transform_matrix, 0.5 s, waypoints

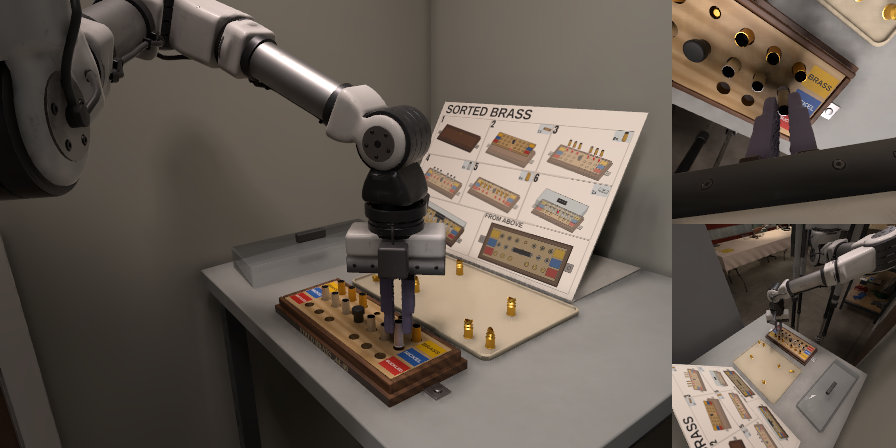R 565 -146 62, 0 0 -100, 34 -94 0, 10. Base. Camera 73 -390 374, 79 52 -32, 53 -84 -6
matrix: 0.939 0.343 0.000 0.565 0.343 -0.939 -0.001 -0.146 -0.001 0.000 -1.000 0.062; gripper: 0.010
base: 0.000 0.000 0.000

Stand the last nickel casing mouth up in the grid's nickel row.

matrix: 0.939 0.344 0.000 0.566 0.344 -0.939 -0.001 -0.145 0.000 0.001 -1.000 0.050; gripper: 0.006
